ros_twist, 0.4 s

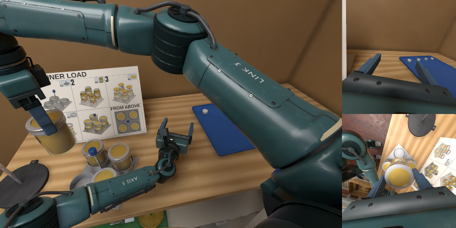R 466 94 307, -1 0 -100, 95 32 -1, 71. L 491 -273 113, 74 -67 0, -67 -74 -1, 95. Base. Head -27 40. Camera 105 -38 546, 68 -35 -65, -46 -89 0

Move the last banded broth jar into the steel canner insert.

right_twist: {linear: {x: -0.004, y: 0.034, z: -0.228}, angular: {x: 0.00, y: 0.00, z: 0.00}}
right_gripper: {position: 0.061}
left_twist: {linear: {x: 0.000, y: 0.000, z: 0.000}, angular: {x: 0.00, y: 0.00, z: 0.00}}
left_gripper: {position: 0.095}
cmd_vel: {linear: {x: 0.000, y: 0.000}, angular: {z: 0.000}}
head: {pan: 0.00, tilt: 0.00}
